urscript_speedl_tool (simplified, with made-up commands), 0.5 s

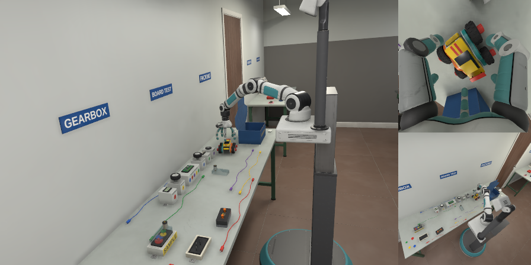R 170 713 2256, 0 100 0, 22 1 98, 129, tips 0 -72 147, 69 -22 147, 43 59 147, -43 59 147, -68 -23 147. Base. Camera 843, -2 28 96, 100 8 0

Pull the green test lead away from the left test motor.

speedl(in_tool([0.033, -0.157, -0.058, 0.00, 0.00, -0.34]), a=5)
rq_move(101)
set_thumb([0.000, 0.023, 0.000])
set_index([-0.035, 0.010, 0.000])
set_middle([-0.021, -0.028, 0.000])
set_ring([0.021, -0.028, 0.000])
set_little([0.033, 0.012, 0.000])
set_base([0.000, 0.000, 0.000])
